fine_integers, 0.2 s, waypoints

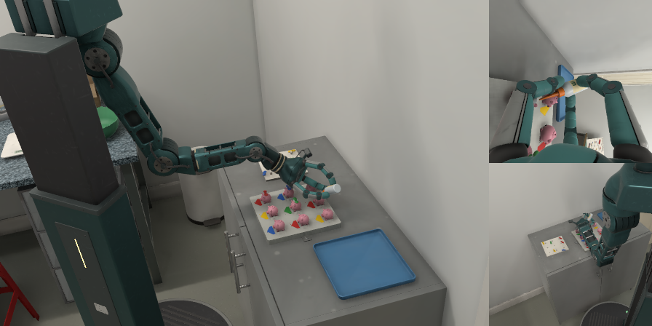R 302 -515 87, -13 -97 -22, -66 -8 75, 26, tips 0 -20 152, 18 10 152, -20 12 153. Base. Camera -816 -923 943, 72 44 -53, 46 -88 -11
30192,-51483,8704,16544,-7292,4064,2610,0,-2048,15217,1782,1029,15234,-1992,1150,15288,0,0,0

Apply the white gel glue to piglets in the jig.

29140,-52405,9593,16545,-7289,4058,1128,0,-1761,15178,1591,1134,15215,-1488,648,15066,-1,1,2
